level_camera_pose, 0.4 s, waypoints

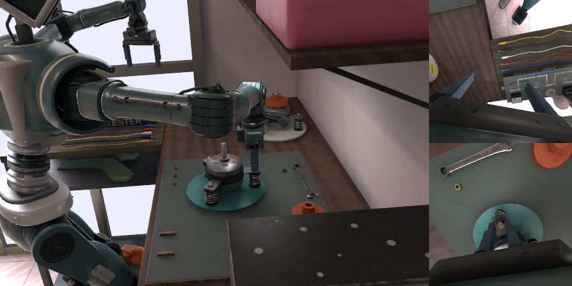R 77 561 1008, 1 100 0, -3 0 -100, 22. L -283 372 1462, 0 100 0, -93 0 36, 110. Base. Camera 1455, -3 44 90, 100 6 0
R519640502501600500497500400022 L429593616500600500407500536110 B500500500

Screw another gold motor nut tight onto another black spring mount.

R519640502501600500576499435022
